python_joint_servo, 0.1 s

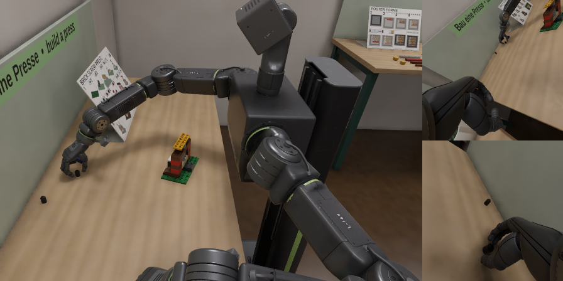R joints 79 34 -98 74 76 -38 13, 637 -126 20, 0 -1 -100, 83 56 -1, 29, tips 13 19 105, 20 60 105, 5 60 106, -8 34 56, -18 33 50. L joints 109 119 -93 122 109 -75 -31, 309 440 203, 0 0 -100, -82 57 0, 7, tips 14 -26 91, 15 -53 92, 5 -36 62, -8 -34 56, -18 -33 50. Torso joints 617. Base. Camera 280 715 737, -10 -82 -56, -99 7 8
right.servo_j([1.378, 0.587, -1.712, 1.298, 1.334, -0.658, 0.230])
right.gripper.move(0.029)
right.move_thumb(0.013, 0.019, 0.105)
right.move_index(0.020, 0.060, 0.105)
right.move_middle(0.005, 0.060, 0.106)
right.move_ring(-0.008, 0.034, 0.056)
right.move_little(-0.018, 0.033, 0.050)
left.servo_j([1.910, 2.075, -1.621, 2.131, 1.897, -1.307, -0.545])
left.gripper.move(0.007)
left.move_thumb(0.014, -0.026, 0.091)
left.move_index(0.015, -0.053, 0.092)
left.move_middle(0.005, -0.036, 0.062)
left.move_ring(-0.008, -0.034, 0.056)
left.move_little(-0.018, -0.033, 0.050)
torso.move(0.617)
base.move(0.000, 0.000, 0.000)

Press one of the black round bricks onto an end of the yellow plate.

right.servo_j([1.378, 0.587, -1.712, 1.298, 1.334, -0.658, 0.229])
right.gripper.move(0.015)
right.move_thumb(0.013, 0.028, 0.105)
right.move_index(0.020, 0.052, 0.106)
right.move_middle(0.005, 0.051, 0.106)
left.move_thumb(0.015, -0.025, 0.091)
left.move_middle(0.005, -0.037, 0.062)
left.move_ring(-0.008, -0.034, 0.055)
left.move_little(-0.018, -0.033, 0.051)
